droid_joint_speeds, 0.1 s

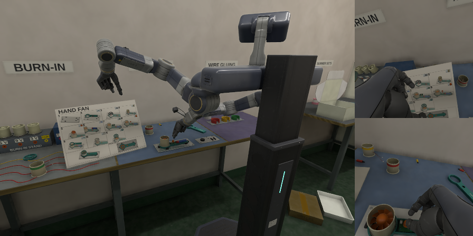R joints -19 63 -83 87 18 -93 125, 396 211 67, 12 40 -91, 96 -28 1, 0, tips 15 35 125, 18 55 126, 6 44 68, -10 40 59, -21 40 54. L joints 20 112 75 80 -65 -115 -58, 395 523 358, 15 -34 -93, -91 -41 0, 37, tips 15 -11 124, 15 -82 126, 7 -44 74, -10 -40 66, -21 -39 60. Torso joints 536. Base. Camera -554 615 533, 86 -39 -32, -40 -91 1

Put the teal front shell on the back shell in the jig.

[0.24, 0.02, 0.02, 0.13, -0.09, -0.45, 0.25, 0.59, 0.000, 0.000, 0.000, -0.008, 0.014, -0.005, 0.000, 0.002, 0.019, 0.000, 0.000, 0.000, -0.003, 0.005, 0.011, 0.01, 0.02, -0.01, -0.02, -0.01, -0.01, 0.02, 0.61, 0.000, 0.000, 0.000, 0.000, 0.000, 0.000, 0.000, 0.000, 0.000, 0.000, 0.000, 0.000, 0.000, 0.000, 0.000, -0.009, 0.000, 0.000, 0.00]
